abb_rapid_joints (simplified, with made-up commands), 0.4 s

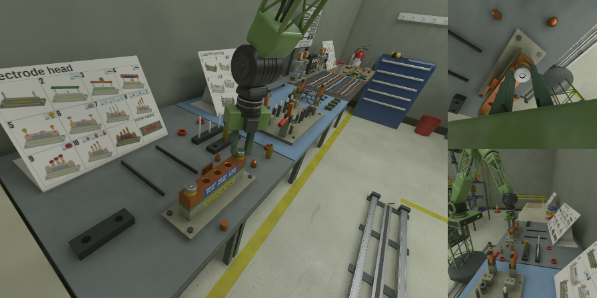R joints 10 37 118 0 26 -158, 739 -116 103, 0 0 -100, -52 -85 0, 29. Torso joints 683. Base. Camera 444 304 446, 54 -64 -55, -71 -70 12
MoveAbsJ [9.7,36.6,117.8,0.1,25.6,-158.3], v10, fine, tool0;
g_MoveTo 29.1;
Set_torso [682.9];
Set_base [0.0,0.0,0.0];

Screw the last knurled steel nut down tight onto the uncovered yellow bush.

MoveAbsJ [9.6,36.6,117.7,0.1,25.7,-133.5], v10, fine, tool0;
g_MoveTo 0.2;
